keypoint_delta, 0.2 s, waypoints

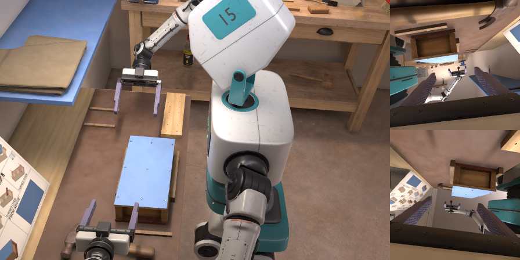R -150 964 1174, -3 38 -92, 100 -1 -4, 128. L -166 968 753, 4 26 96, -100 0 4, 109. Base. Camera 1974, 4 66 75, 100 -6 0

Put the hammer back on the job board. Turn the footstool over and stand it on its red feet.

R500501500500498499500499500 L499501500481499502520499500
